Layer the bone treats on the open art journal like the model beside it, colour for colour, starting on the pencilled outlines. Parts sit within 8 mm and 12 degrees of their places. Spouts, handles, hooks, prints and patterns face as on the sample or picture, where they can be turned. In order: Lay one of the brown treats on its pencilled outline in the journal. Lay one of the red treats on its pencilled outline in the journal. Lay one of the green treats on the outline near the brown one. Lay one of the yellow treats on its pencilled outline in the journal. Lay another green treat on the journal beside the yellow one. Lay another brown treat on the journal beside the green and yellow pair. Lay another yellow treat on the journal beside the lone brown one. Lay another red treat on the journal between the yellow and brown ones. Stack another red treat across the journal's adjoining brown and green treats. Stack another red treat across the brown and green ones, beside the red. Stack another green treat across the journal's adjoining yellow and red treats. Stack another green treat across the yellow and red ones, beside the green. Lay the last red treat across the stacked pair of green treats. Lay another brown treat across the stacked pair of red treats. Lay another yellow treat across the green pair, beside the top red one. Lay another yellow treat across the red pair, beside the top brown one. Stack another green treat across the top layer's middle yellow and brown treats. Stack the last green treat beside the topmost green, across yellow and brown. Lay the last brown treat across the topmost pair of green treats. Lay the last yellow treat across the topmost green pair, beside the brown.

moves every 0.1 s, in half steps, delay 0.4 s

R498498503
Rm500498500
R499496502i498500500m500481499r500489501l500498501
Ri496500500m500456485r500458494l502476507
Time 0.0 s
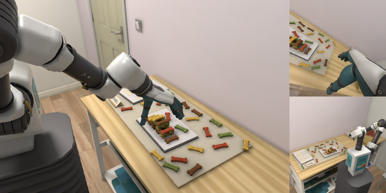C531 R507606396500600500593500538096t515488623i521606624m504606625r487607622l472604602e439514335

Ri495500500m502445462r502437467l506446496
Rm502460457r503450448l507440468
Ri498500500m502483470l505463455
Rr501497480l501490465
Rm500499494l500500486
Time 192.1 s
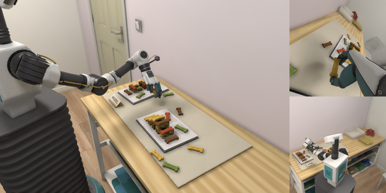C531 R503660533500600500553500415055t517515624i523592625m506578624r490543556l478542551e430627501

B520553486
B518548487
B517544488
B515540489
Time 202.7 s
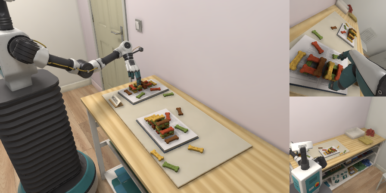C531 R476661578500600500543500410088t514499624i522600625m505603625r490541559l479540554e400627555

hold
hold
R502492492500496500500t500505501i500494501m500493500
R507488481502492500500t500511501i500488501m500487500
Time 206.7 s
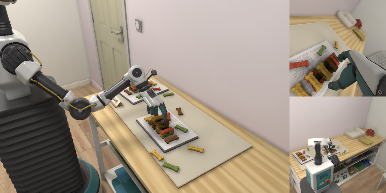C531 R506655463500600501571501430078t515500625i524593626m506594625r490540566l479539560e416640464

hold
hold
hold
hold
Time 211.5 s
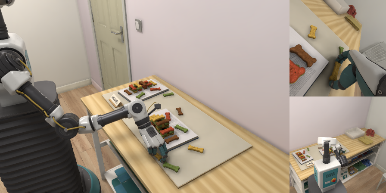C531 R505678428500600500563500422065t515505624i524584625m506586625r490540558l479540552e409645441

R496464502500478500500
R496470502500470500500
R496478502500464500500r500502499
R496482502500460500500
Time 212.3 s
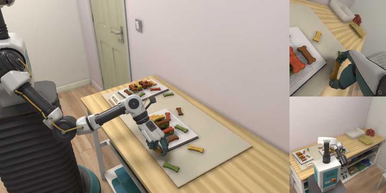C531 R504669428500600500577500436065t515506624i524585626m506587625r490542556l478542551e408644435

R498482502500458500500
R498484502500458500500
R498482504502458500500
R496484504502458500500
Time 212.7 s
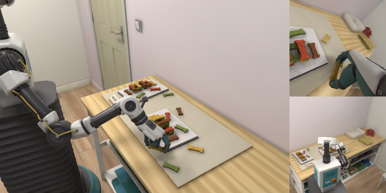C531 R504667429500600500592500461065t515506624i524585626m506587625r490543556l478542551e405644427

R496484502500458500500
R496484502500458500500
R498482502500458500500
R498482502502458500500
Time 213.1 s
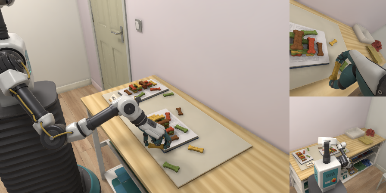C531 R504664429500600500599500489065t515506624i524585626m506587625r490543556l478542551e404640419

R498484502502458500500
R496484502502458500500
R496484502500458500500
R496484502500456500500
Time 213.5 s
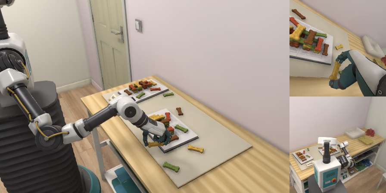C531 R504662429499600500598501517065t515506624i524585626m506587625r490543556l478542551e404636412

R496484504500456500500
R498484502500458500500
R498484502500458500500
R496484502500458500500
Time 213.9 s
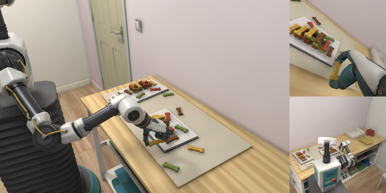C531 R504660430499600500590501544065t515506624i524585626m506587625r490543556l478542551e406631408

R496484504500458500500
R496484504500460500500
R496486502500464500500t500513499
R496488502500472500500
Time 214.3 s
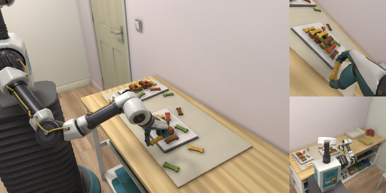C531 R504657430499600500573501568065t515506624i524585626m506587625r490543556l478542551e410627409

R496490502500480500500
hold
R496494500500496500500
hold
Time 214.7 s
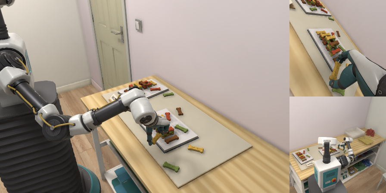C531 R504655430499600500552500585065t515506624i524585626m506587625r490543556l478542551e416623412

Rt502513500
hold
hold
B500499505
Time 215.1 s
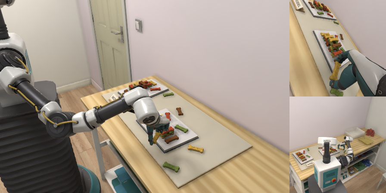C531 R504654431499600500544500590065t514506624i524585626m506587625r490543556l478542551e418622414

B500497513
B500495523
R498498500 B499493532
B499492541
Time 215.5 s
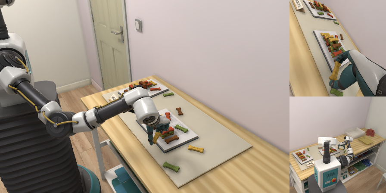C531 R504654431499600500544500590065t515506624i524585626m506587625r490543556l478542551e418622414

B500490550
B500488557
B500486564
B500486569
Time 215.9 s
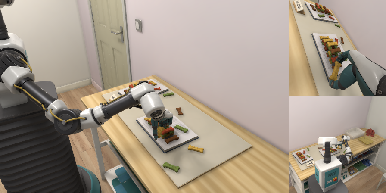C531 R509654442499600500536500593065t515506624i524585626m506587625r490543556l478542551e424622418

B500485575
B499484577
B499483580
B500483581
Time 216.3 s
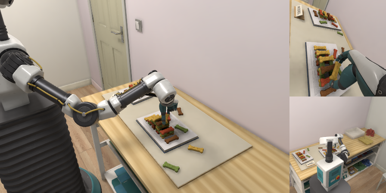C531 R517654468499600500520500598065t515506624i524585626m506587625r490543556l478542551e437622429

B500483582
B500483582
B500483580
B500484576
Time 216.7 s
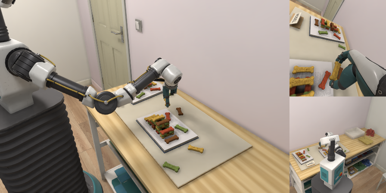C531 R521654505499600500496500600065t515506624i524585626m506587625r490543556l478542551e452622448

B500486571
B500487566
B500488560
B499489552
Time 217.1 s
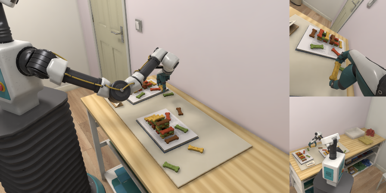C531 R515654543499600500472500596065t515506624i524585626m506587625r490543556l478542551e462622471

B499491544
Rt503514500 B500492536
B500494527
B500496518
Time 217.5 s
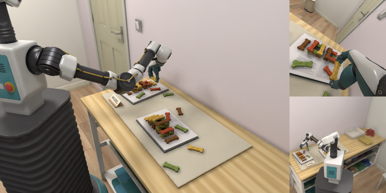C531 R504654572500600499454500589065t515506624i524585626m506587625r490543556l478542551e466622492

B500499509
hold
Rt500513499i499490499
hold
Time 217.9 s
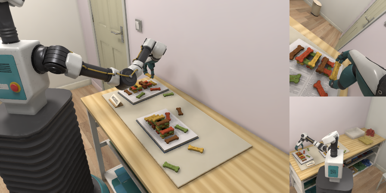C531 R497654585500600499446500584065t516506624i524585626m506586625r490543556l478542551e467622503

hold
hold
hold
hold
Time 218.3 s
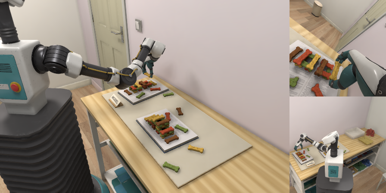C531 R496654587500600500445500583065t516506624i524585625m506586625r490543556l478542551e466622505

R494508502
R492522506502498499500
R490540510502496499500
R488546511
R490544507500498500500
